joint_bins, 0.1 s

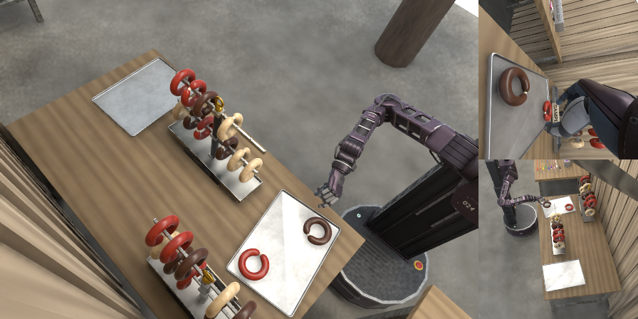R joints -50 52 44 127 74 -32 -54, 374 -382 129, 59 -27 -76, 65 71 25, 23, tips 12 15 104, 12 64 105, 6 36 63, -9 33 56, -18 33 50. Torso joints 597. Base. Camera 983 -355 1158, -43 -27 -86, -68 72 12

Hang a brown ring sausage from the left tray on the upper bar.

132 134 114 125 125 133 120 74 128 128 128 128 128 128 128 128 128 128 128 128 128 128 128 128 128 128 128
